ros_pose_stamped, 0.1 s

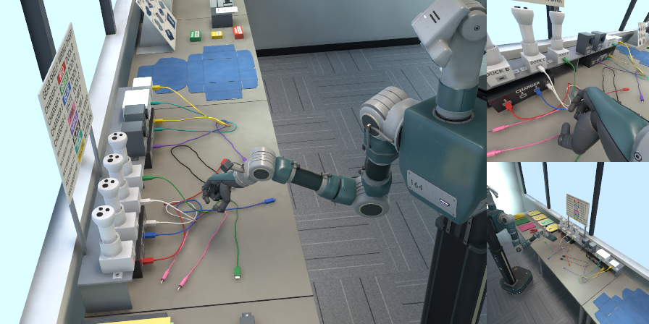R 356 -521 121, 51 1 -86, 3 -100 0, 13, tips 17 27 106, 17 67 108, 6 43 74, -10 40 66, -21 39 59. Base. Camera 956 632 1168, -44 -70 -57, -83 56 -5
pose: {position: {x: 0.3563, y: -0.5211, z: 0.1209}, orientation: {x: -0.965, y: -0.016, z: -0.262, w: 0.002}}
gripper: {position: 0.0131}
thumb: {thumb_x: 0.0171, thumb_y: 0.0270, thumb_z: 0.1062}
index: {index_x: 0.0173, index_y: 0.0667, index_z: 0.1077}
middle: {middle_x: 0.0063, middle_y: 0.0435, middle_z: 0.0743}
ring: {ring_x: -0.0098, ring_y: 0.0402, ring_z: 0.0659}
little: {little_x: -0.0211, little_y: 0.0392, little_z: 0.0594}
base: {forward: 0.0000, left: 0.0000, turn_left: 0.000}

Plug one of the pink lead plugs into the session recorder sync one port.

pose: {position: {x: 0.3564, y: -0.5218, z: 0.1205}, orientation: {x: -0.965, y: -0.016, z: -0.263, w: 0.002}}
thumb: {thumb_x: 0.0170, thumb_y: 0.0265, thumb_z: 0.1068}
index: {index_x: 0.0167, index_y: 0.0672, index_z: 0.1073}
middle: {middle_x: 0.0063, middle_y: 0.0436, middle_z: 0.0745}
ring: {ring_x: -0.0099, ring_y: 0.0402, ring_z: 0.0658}
little: {little_x: -0.0208, little_y: 0.0391, little_z: 0.0594}
base: {forward: 0.0201, left: 0.0329, turn_left: -0.002}
